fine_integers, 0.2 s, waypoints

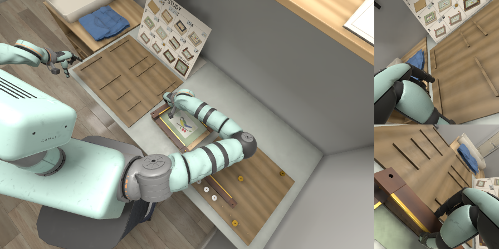R 437 -166 60, 2 -2 -100, 58 82 -1, 17, tips 14 18 104, 12 58 105, 6 38 53. L 449 288 160, 0 0 -100, -98 18 0, 60, tips 13 10 103, 13 -89 104, 5 -36 62. Base. Camera 43 -287 871, 36 1 -93, 24 -97 8
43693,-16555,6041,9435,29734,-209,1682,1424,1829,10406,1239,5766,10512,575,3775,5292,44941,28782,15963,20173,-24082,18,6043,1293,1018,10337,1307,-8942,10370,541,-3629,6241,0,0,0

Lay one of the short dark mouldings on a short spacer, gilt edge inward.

43668,-16607,5804,9438,29730,-209,235,1505,3026,10122,1455,4569,10172,575,3777,5284,44895,28761,15993,20187,-24016,-22,6052,1359,1005,10364,1305,-8928,10346,542,-3634,6289,27,-6,1
